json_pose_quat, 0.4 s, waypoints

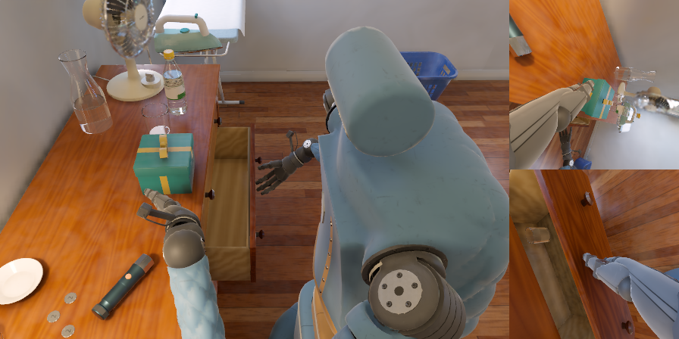R 290 -500 196, 89 45 -8, 7 -31 -95, 16, tips 71 88 86, 30 116 116, 6 124 124, -19 117 118. L 471 -87 613, -18 -96 23, -56 29 78, 28, tips 58 -103 74, 33 -143 96, 6 -153 101, -22 -146 95. Camera 312 503 1184, 0 -73 -69, -100 1 0
{"right": {"position": [0.290, -0.500, 0.196], "rotation": [0.515, -0.677, 0.284, -0.443], "gripper": 0.016, "thumb": [0.071, 0.088, 0.086], "index": [0.030, 0.116, 0.116], "middle": [0.006, 0.124, 0.124], "ring": [-0.019, 0.117, 0.118]}, "left": {"position": [0.471, -0.087, 0.613], "rotation": [0.763, 0.568, -0.251, 0.182], "gripper": 0.028, "thumb": [0.058, -0.103, 0.074], "index": [0.033, -0.143, 0.096], "middle": [0.006, -0.153, 0.101], "ring": [-0.022, -0.146, 0.095]}}

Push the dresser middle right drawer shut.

{"right": {"position": [0.374, -0.499, 0.197], "rotation": [0.518, -0.674, 0.278, -0.447], "thumb": [0.072, 0.087, 0.086], "ring": [-0.019, 0.116, 0.118]}, "left": {"position": [0.470, -0.088, 0.613], "gripper": 0.027, "thumb": [0.058, -0.103, 0.073], "index": [0.034, -0.143, 0.096], "middle": [0.006, -0.152, 0.102], "ring": [-0.022, -0.146, 0.096]}}
